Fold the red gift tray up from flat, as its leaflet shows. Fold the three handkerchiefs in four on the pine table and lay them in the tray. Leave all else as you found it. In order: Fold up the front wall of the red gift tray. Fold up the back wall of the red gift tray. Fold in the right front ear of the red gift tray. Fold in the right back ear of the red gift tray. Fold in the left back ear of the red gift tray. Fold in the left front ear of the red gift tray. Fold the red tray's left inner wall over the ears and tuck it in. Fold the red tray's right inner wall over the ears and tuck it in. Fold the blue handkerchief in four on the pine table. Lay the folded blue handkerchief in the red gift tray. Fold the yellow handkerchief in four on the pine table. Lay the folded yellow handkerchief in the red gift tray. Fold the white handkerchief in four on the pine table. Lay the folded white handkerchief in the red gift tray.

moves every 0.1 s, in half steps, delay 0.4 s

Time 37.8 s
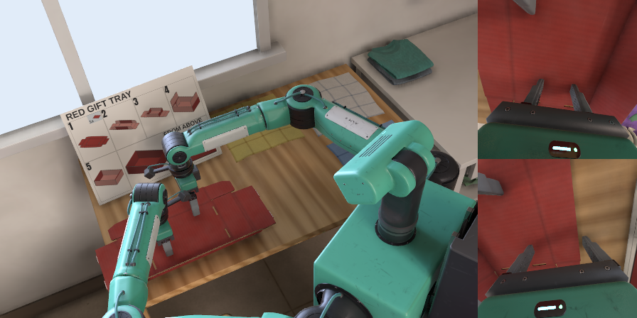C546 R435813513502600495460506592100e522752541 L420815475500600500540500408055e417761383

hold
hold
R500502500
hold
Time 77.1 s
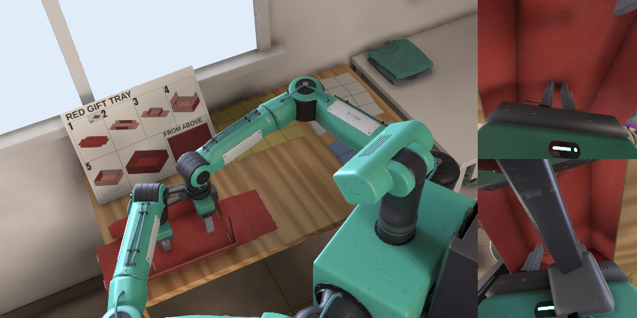C546 R449807487500600500462500593060e524746541 L420815475500600500540500408015e417761383

hold
hold
R500504500
R500512500
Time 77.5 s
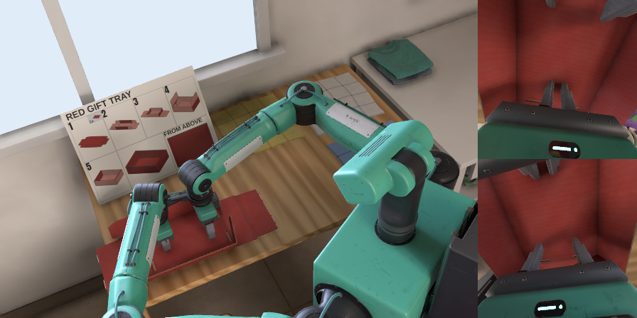C546 R449812487500600500462500593060e523749541 L420815475500600500540500408015e417761383

R500518500
R503516501
R503514501
R503516501
hold
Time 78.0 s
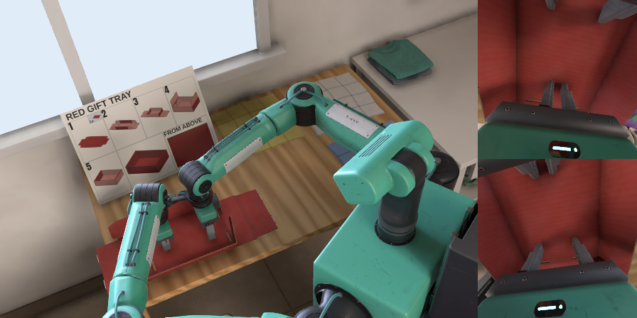C546 R449814487500600500462500593060e523750541 L420815475500600500540500408015e417761383

hold
L501522497
hold
hold
L500500500
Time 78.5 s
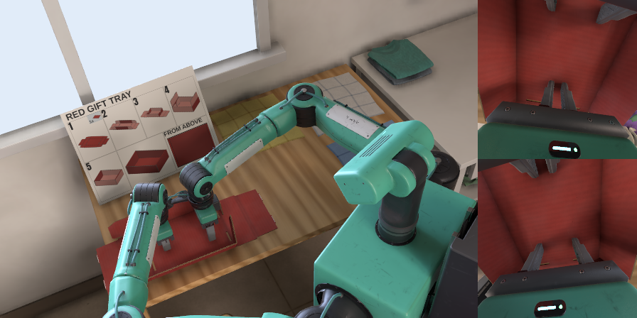C546 R449815487499600500462500593060e523751541 L420815475500600500540500408015e417761383

L499496498499500498497
R503516501 L499478498500500500500
L497454499
R503514501 L492434502500502500500
L485430507500504500497
L468442519
L451456530
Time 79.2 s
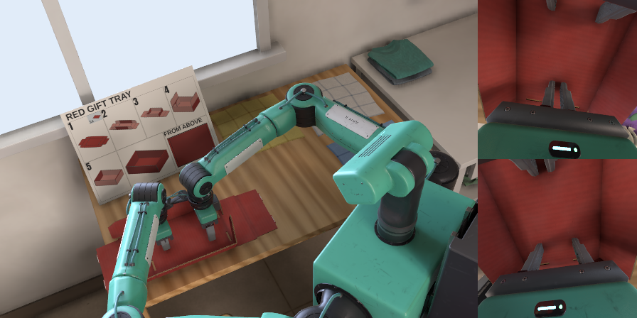C546 R449815487500600500462500593060e523751541 L419814475501600500540500408012e417761382

R503516501 L442474535
L437486539e510484551
L435496540e512486557
L436502542501500502492e515490560
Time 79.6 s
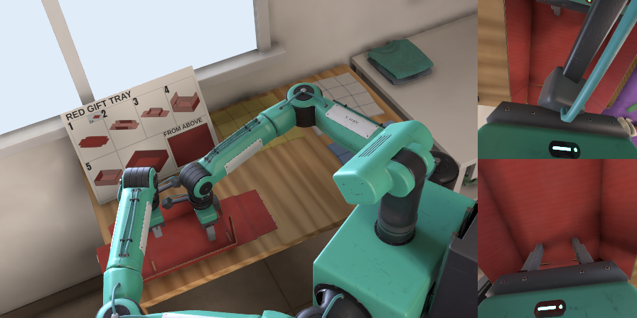C546 R449815487500600500462500593060e523751541 L415800477500600500538500408008e417755385

L435508540e518500563
L437514539
L449534531
L464550524
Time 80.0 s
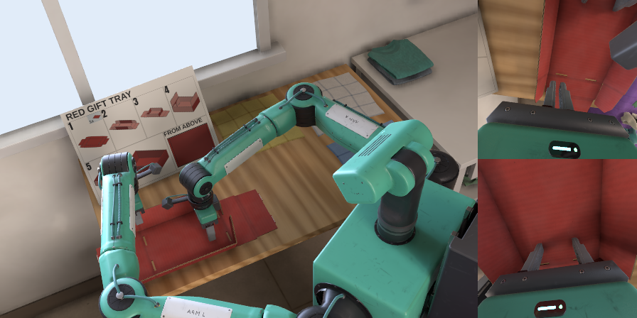C546 R449815487500600500462500593060e523751541 L401796485501600500538499408008e419751395

L479558513
L495554504
L499542498
L499530498
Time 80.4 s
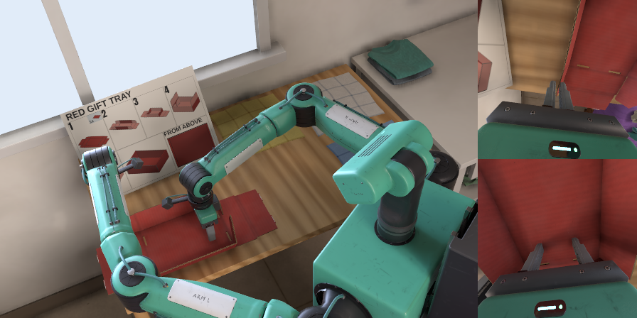C546 R449815487500600500462500593060e523751541 L388800493501600500538499408008e424752408

L502514499
L502506499
hold
hold
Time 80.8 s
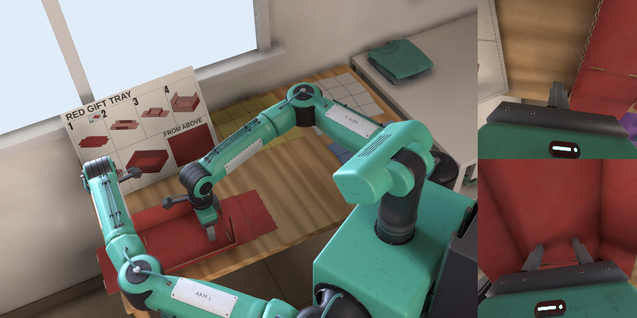C546 R449815487500600500462500593060e523751541 L385811495501600500538500408000e425758411

hold
hold
hold
hold
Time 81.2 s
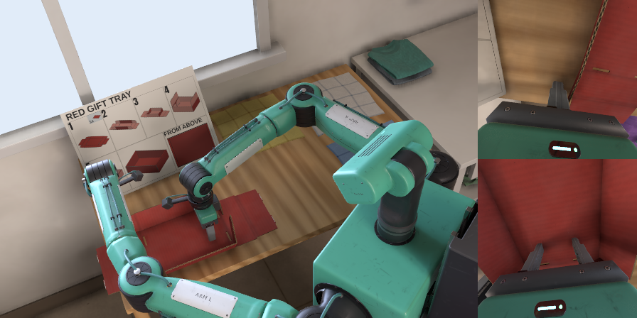C546 R449815487500600500462500593060e523751541 L385813495500600500538500408000e425759411

hold
L498500494
L496498489498500501510
L491496480498500501508
L490496474500500500525
L492496469e489492472
L498498467500502500535e487494473
L512496473
L528498483500500500517
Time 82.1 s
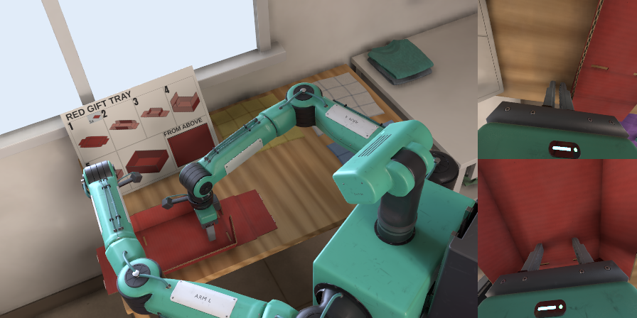C546 R449815487500600500462500593060e523751541 L384813493500600499538499408009e424759409

L539498492
L544500499500500500511
L545500502
L546500506499500498505
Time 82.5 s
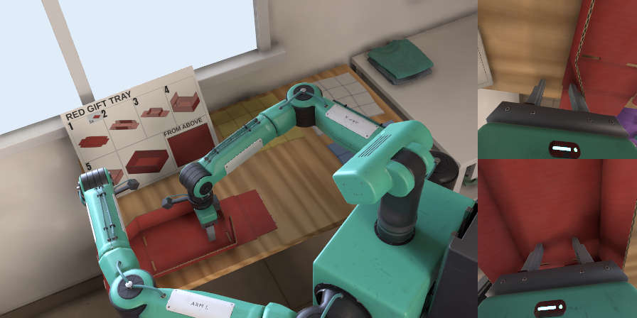C546 R449815487500600500462500593060e523751541 L384813486500600500538500407048e421758401

L545500509
L545500511500500500489
L544500513500500500500
L541498516500500500472
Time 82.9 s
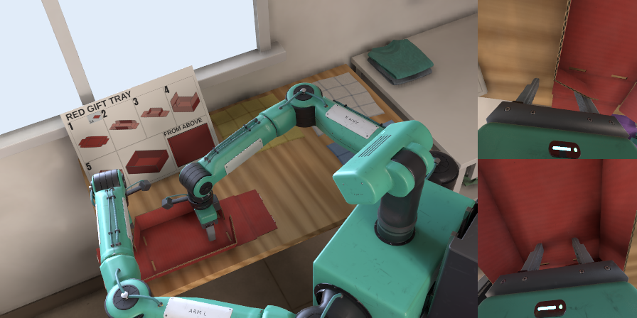C546 R449815487500600500462500593060e523751541 L393813485499600500538500407073e420759396

L537498517
L533500517499500498479e505494515
L524500515e506498517
L518498515500500500490e506502517
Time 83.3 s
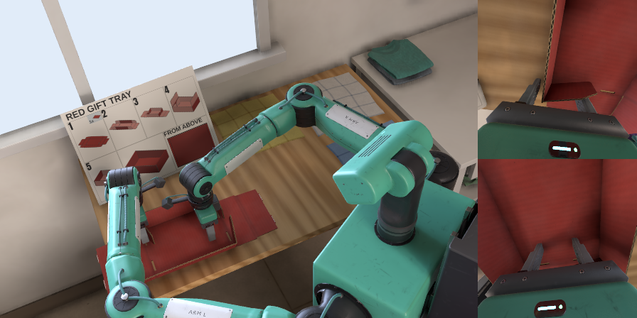C546 R449815487500600500462500593060e523751541 L402813487500600499538500407067e420760396

L511500513500500500492
L507500510500500500500
R502514499 L502498506
hold
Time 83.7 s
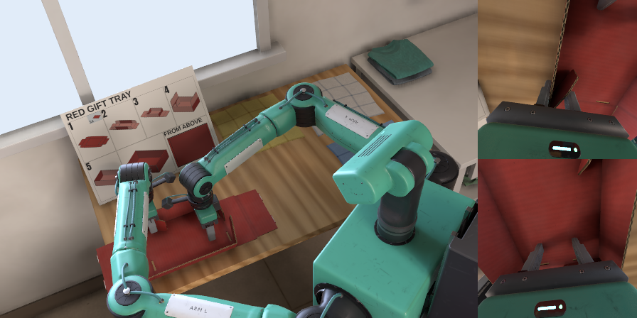C546 R449815487500600500462500593060e523751541 L409813491500600499538499407026e421759399

hold
hold
hold
hold
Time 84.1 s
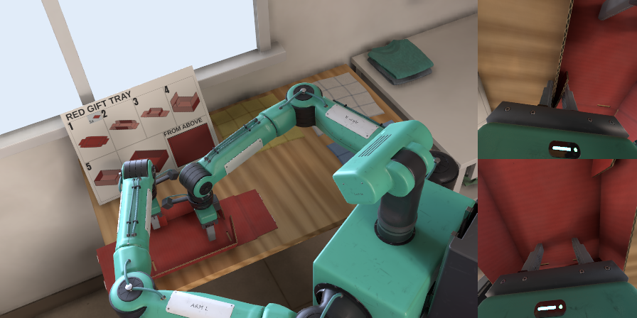C546 R449815487500600500462500593060e523751541 L410813493500600499538499407018e421759401

L499498498
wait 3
L498498494500500500508
L497498490502500499523
L494496487
L491494484500500500524
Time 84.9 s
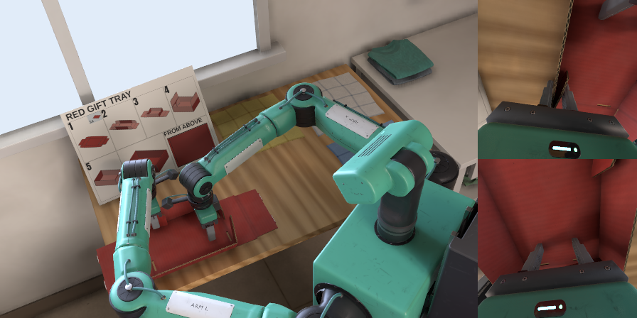C546 R449815487500600500462500593060e523751541 L410813493500600499538499407018e421759401

L482490485
L476484485500500500517
L470468484
L467452483500500500492
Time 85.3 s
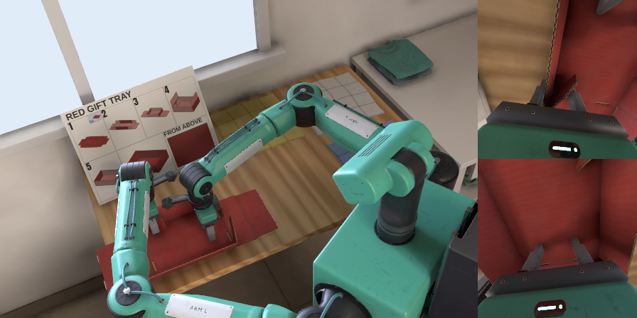C546 R449815487500600500462500593060e523751541 L409812491500600500538500407052e421759399

L477438482
L491434478500500500481e497466484
L504448461
L510466440500500500488
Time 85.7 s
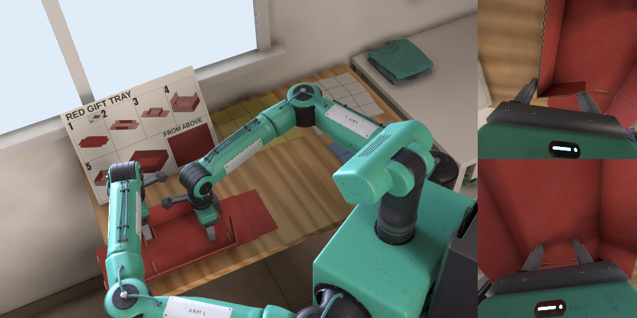C546 R449815487500600500462500593060e523751541 L403807487500600500538500407079e420758396

L512482427
R502516499 L514490426500500500489
L516496426
L514498426500500500490
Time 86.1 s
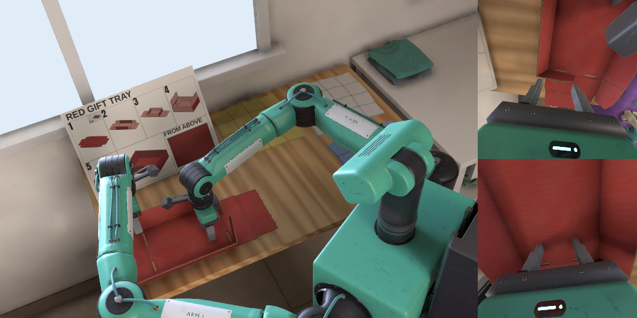C546 R449815487500600500462500593060e523751541 L402795480500600500538500407049e418751391

L514498426e500502429
L515500424499500498489e503500425
L516502426e506502429
L516506426497500499492e509506430
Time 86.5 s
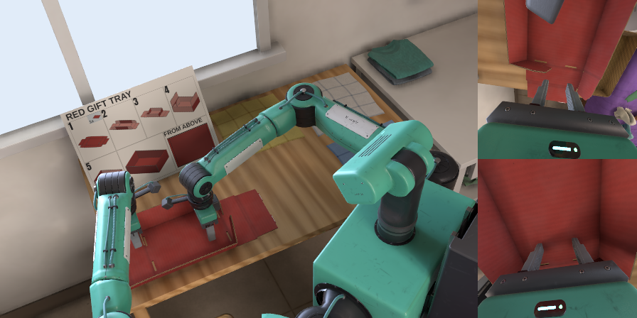C546 R449815487500600500462500593060e523751541 L405793463499600500538501407027e416752375

L514512426e511510431
L514518432500500500495e514512432
R503514501 L512538446e514514445
L509552462
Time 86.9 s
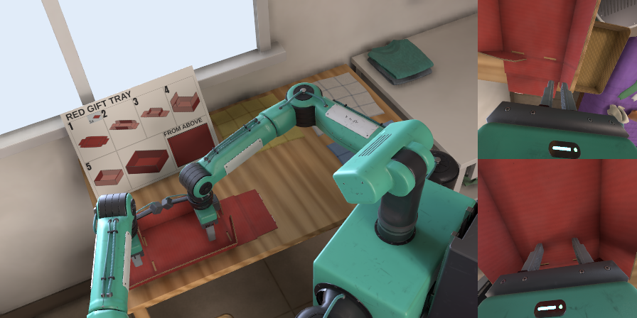C546 R449815487500600500462500593060e523751541 L408793447500600501538501407006e417752358

L504556480
L503552495
L500540500
L501526502
